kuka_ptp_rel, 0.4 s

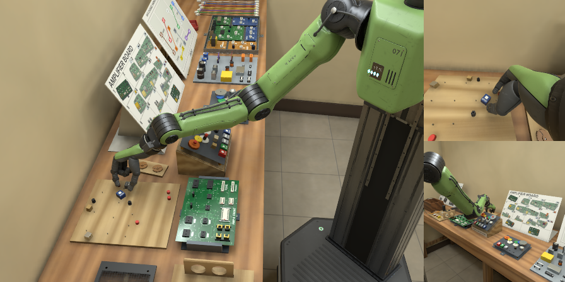R joints 29 23 67 -58 68, 663 -406 40, 39 20 -90, 44 -90 0, 16, tips 15 25 124, 15 68 126, 6 44 75, -10 40 66. Torso joints 714. Base. Camera 963 417 894, -46 -61 -64, -78 62 -2

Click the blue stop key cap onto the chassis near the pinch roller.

PTP_REL {A1 2.38, A2 -1.52, A3 -6.68, A4 6.17, A5 -0.43}
GRIP(16.3)
